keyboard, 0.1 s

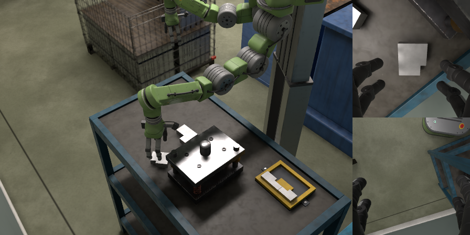R -80 1100 1791, 0 100 1, 27 1 -96, 126, tips 18 -74 147, 18 74 147, -18 74 147, -18 -74 147. L -133 1108 1011, 1 100 0, -18 0 -98, 82, tips 18 49 146, 18 -49 147, -18 -49 146, -18 49 146. Base. Camera 2152, -4 69 73, 100 5 0

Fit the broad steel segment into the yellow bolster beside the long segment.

L> f5 w1 q1
